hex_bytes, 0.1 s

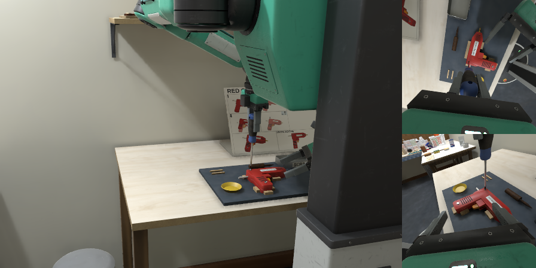R 289 478 1217, -88 47 7, 8 0 100, 110. L 184 359 1288, 3 100 3, 34 2 -94, 31. Base. Camera 562, 0 29 96, 100 -1 0

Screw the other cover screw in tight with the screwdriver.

8008008008008008000008038098017E6800AAAFF5800800800
